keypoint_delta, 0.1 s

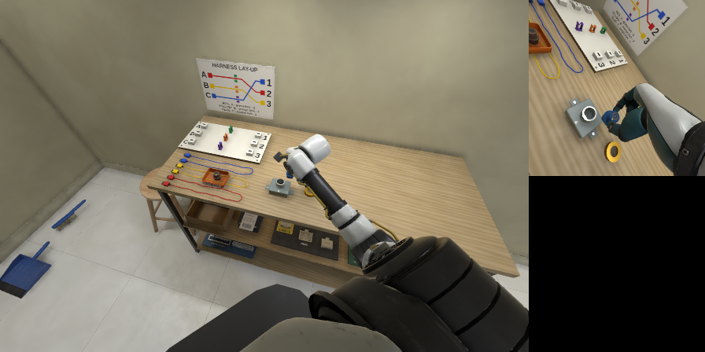R 104 599 555, -1 100 0, -22 -1 97, 10, tips 17 30 124, 17 64 125, 7 45 63, -10 43 56, -22 42 51. Base. Head -31 48. Camera 713, 0 75 66, 100 0 0

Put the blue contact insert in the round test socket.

R463507492498501509507501491t502517495i502483494m500500500r500500500l501499501 B500500500 E500500
